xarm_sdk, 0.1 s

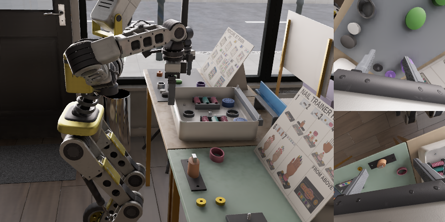R 295 -359 265, 0 0 -100, 0 100 0, 110. L 374 345 93, 0 -1 -100, 74 67 0, 66. Base. Camera 260 -1531 740, 2 91 -42, 100 0 4
right.set_servo_cartesian([294.9, -359.5, 265.4, -179.9, 0.0, 180.0])
right.set_gripper_position(850)
left.set_servo_cartesian([374.2, 345.1, 92.7, -179.8, 0.3, 131.8])
left.set_gripper_position(514)
base.move(0.0, 0.0, 0.0)

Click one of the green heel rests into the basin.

right.set_servo_cartesian([295.0, -359.5, 265.3, -179.9, 0.0, 180.0])
left.set_servo_cartesian([363.4, 393.2, 82.5, -179.8, -0.2, 138.3])
